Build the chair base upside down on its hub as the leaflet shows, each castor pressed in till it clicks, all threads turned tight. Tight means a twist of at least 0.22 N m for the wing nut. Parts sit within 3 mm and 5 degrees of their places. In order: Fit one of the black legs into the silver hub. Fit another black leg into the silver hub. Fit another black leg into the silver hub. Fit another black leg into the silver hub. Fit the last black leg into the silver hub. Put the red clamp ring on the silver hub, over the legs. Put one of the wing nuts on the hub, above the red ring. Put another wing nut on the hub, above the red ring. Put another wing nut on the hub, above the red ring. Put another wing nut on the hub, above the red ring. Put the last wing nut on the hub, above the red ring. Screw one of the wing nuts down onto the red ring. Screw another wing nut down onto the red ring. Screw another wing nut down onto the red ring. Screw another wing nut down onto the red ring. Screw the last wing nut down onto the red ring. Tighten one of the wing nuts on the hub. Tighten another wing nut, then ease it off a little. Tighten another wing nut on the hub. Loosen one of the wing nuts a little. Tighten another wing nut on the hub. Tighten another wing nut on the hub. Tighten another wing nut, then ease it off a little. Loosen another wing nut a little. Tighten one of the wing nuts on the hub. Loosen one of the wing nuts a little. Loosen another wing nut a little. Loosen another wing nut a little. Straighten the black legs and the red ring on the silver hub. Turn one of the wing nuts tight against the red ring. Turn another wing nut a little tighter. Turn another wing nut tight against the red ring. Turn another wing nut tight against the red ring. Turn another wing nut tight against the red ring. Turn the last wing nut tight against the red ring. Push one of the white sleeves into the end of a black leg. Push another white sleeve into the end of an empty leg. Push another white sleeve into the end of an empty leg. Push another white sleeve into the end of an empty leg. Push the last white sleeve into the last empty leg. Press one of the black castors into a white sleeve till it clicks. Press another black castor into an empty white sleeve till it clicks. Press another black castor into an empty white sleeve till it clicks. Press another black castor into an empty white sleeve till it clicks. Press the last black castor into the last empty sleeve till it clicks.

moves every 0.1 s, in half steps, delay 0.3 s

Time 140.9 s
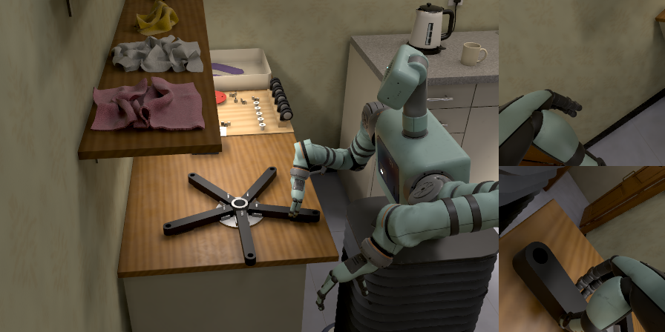C533 R539777603481598503484500401028t513513605i518554605m504554606e600764666 L550709441500600500596500528080t513510603i518411604m503410605e645655453

hold
hold
R501498502t502520496i499489496m500492497
Rt501507499i500496499m500497499
Rt500499500i500501500m500501500
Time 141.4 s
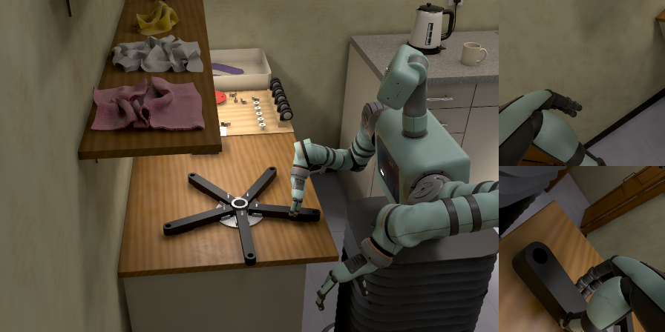C533 R539777604481598503485500401028t513513605i518554605m504554606e600764666 L550709441500600500596500528080t513510603i518411604m503410605e645655453

Rt500499500i500501500m500501500
Rt500499500i500502500m500502500
Rt500498500i500502500m500502500
Rt500496500i500507500m500507500
Rt500494500i500511500m500512499
Rt500498500m500509499
Rt500502500i499505500
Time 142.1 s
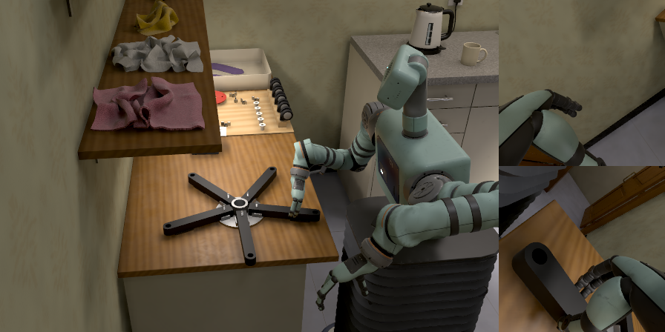C533 R539777604481598503485500401035t513510605i519557606m504557606e600764666 L550709441500600500596500528080t513510603i518411604m503410605e645655453

Rt500504500
Rt500504500
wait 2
R503486501
R503472501
R501458502
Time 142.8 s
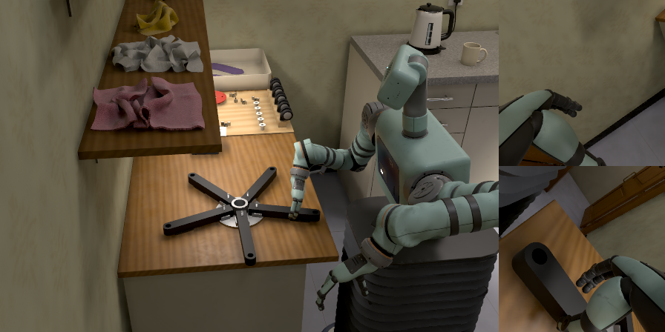C533 R539777604481598503485500401045t513510605i518567606m504568605e600764666 L550709441500600500596500528080t513510603i518411604m503410605e645655453

R501446502
R501438502e452470526
R501436502e454488500
R498448501499500498500e469530448
R497474499e486536444
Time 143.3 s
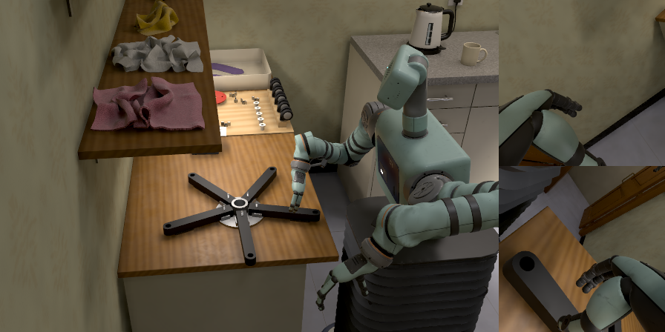C533 R539768604480598503485500401045t513511605i518567606m504568605e593760670 L550709441500600500596500528080t513510603i518411604m503410605e645655453

R500492500e495516475
Re498504494
hold
R501498502
R501496502
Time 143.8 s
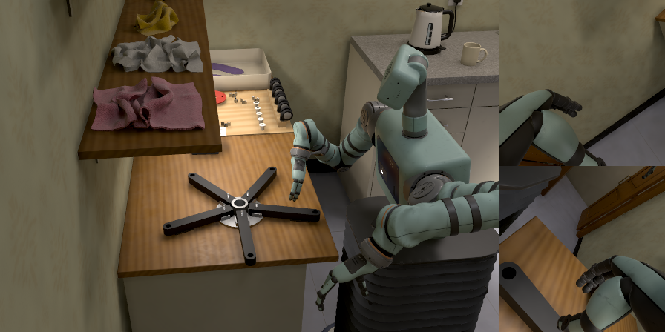C533 R539758604481598503485500401044t513511605i518567606m504568605e586763664 L550709441500600500596500528080t513510603i518411604m503410605e645655453

R500490500
R498484501
hold
hold
hold
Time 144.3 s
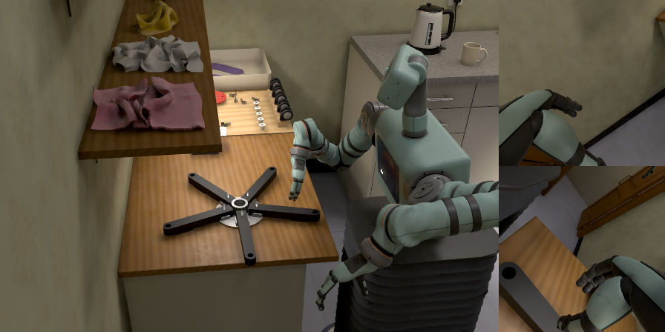C533 R539758604481598503485500401044t513511605i518567606m504568605e585762664 L550709441500600500596500528080t513510603i518411604m503410605e645655453

hold
hold
B500497500
B500491500
B500485500
B500479500
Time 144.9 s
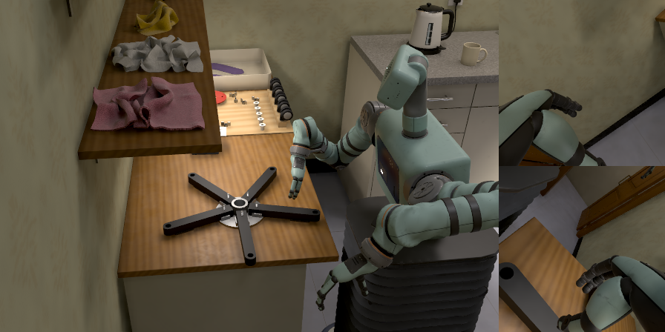C533 R538756604481598503485500401044t513511605i518567606m504568605e584761665 L550709441500600500596500528080t513510603i518411604m503410605e645655453

B500472500
B500466500
B500461500
B501456500
B501451500
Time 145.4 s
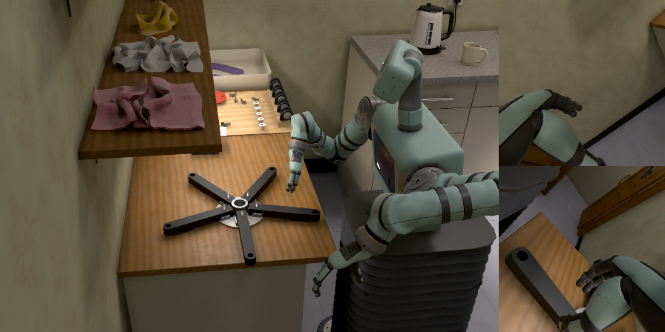C533 R537756615481598503485500401044t513511605i518567606m504568605e583761675 L548709452500600500596500528080t513510603i518411604m503410605e644655463

B500447500
B500443499
B500439499
B500436500
B501434500
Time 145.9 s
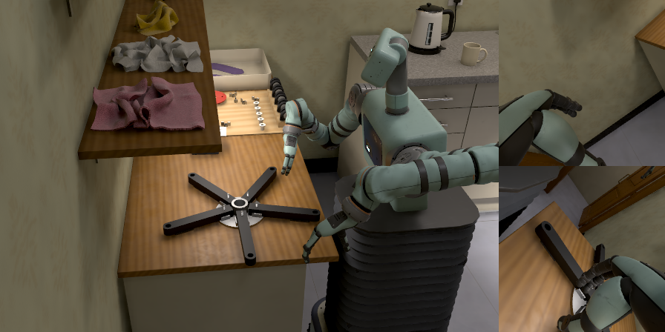C533 R534757642481598503485500401044t513511605i518567606m504568605e580761700 L545709479500600500596500528080t513510603i518411604m503410605e641655488

B501431500
B500430500
B500429500
B500428500
B500429499
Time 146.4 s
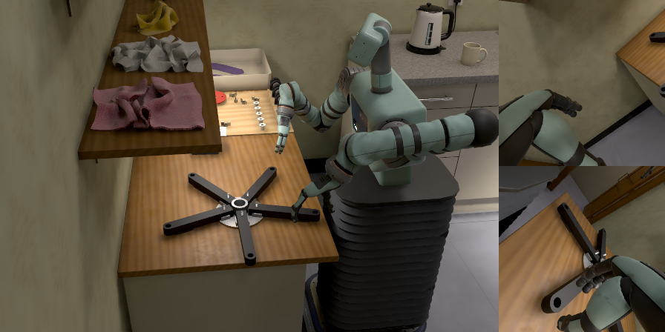C533 R530757679481598503485500401044t513511605i518567606m504568605e577761736 L541709516500600500596500528080t513510603i518411604m503410605e637655524

B501430499
B501431500
B500433500
B500436500
B501438500
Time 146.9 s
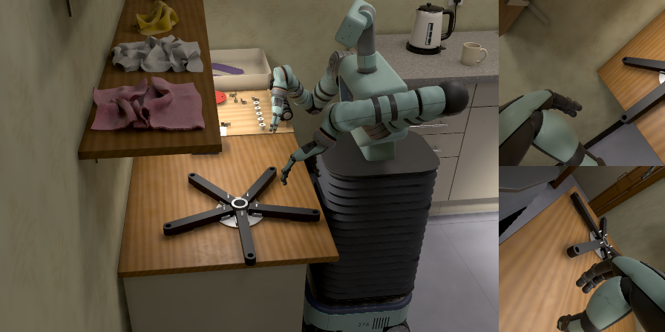C533 R526757719481598503485500401044t513511605i518567606m504568605e573761776 L537709556500600500596500528080t513510603i518411604m503410605e633655563

B501442500
B500446500
B500450500
B500454500
B500460499
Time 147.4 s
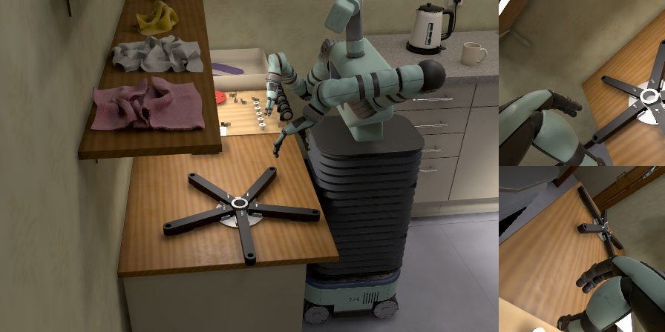C533 R522757753481598503485500401044t513511605i518567606m504568605e569761811 L533709591500600500596500528080t513510603i518411604m503410605e629655598

B500466499
B500471500
B500477500
R502496496 B500483500
B500489500
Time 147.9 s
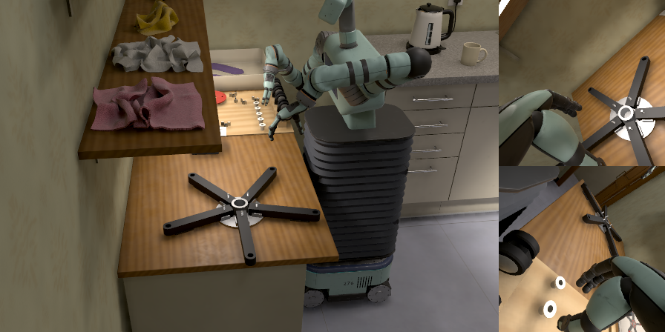C533 R520757776481598503485500401044t513511605i518567606m504568605e567761835 L531708614500600500596500527080t513510603i518411604m503410605e626655623

hold
hold
hold
R484496509t500495500i500505500m500505500
R464496525499502498500t500492500i500508500m500508500
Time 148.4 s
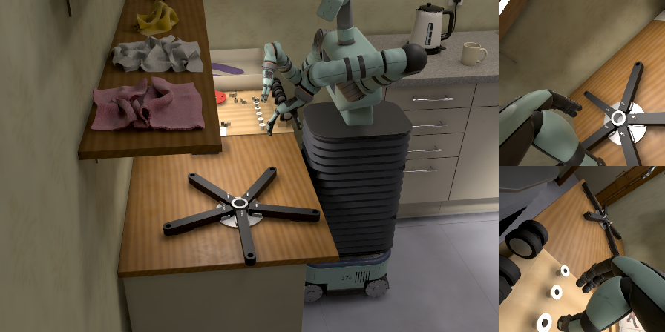C533 R519757783481598503485500401044t513511605i518567606m504568605e566761843 L530708620500600500596500527080t513510603i518411604m503410605e625655631

R446496537499504496500
R430496543498506494500e467486501
R416496548498508494500e461484496
R408496553500506493500e454478497
R406496557500506493500e449474496
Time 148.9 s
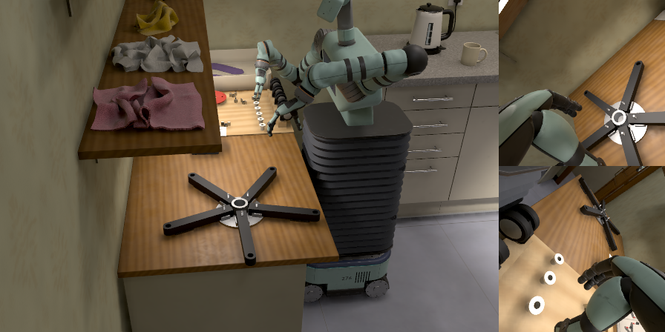C533 R510756788484599503483500402059t513504605i518575606m504575605e562759845 L530709620500600500596500527080t513510603i518411604m503410605e625655631

R404498558499508496500e446474491
R403498557499508496500e443470488
R403496557499508496500e438464484
R405496556499508496500e435460479
R409498555501506494500e434456475
